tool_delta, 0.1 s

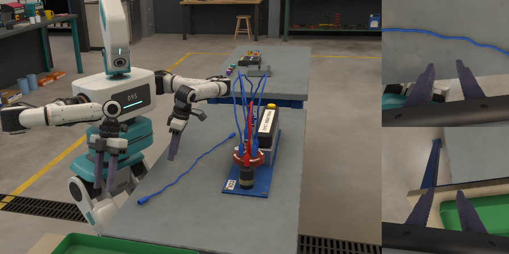R -314 695 1187, -16 93 -33, 84 -5 -54, 44. L -100 731 1480, -24 97 2, -19 -3 -98, 44. Base. Camera 826, -1 38 92, 100 4 0

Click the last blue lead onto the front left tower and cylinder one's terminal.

R512506501499500502500 L510466500504504518500 B500500500
